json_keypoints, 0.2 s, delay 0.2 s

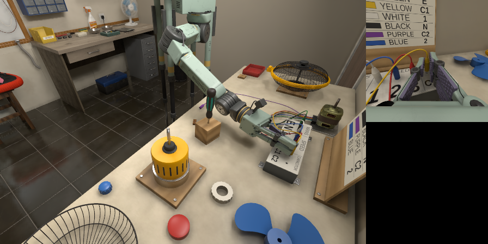R 1031 -90 81, 96 25 -8, 25 -97 2, 11. Base. Camera 1274 -515 463, -74 29 -61, 37 93 -1
{"arm": {"points": [915.1, -120.2, 90.2, 1027.0, -75.2, 80.4, 1034.8, -104.9, 81.0]}, "base": [0.0, 0.0, 0.000]}

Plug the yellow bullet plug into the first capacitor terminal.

{"arm": {"points": [915.7, -120.1, 72.1, 1028.6, -80.5, 58.3, 1033.6, -99.8, 58.7]}, "base": [0.0, -0.1, 0.000]}
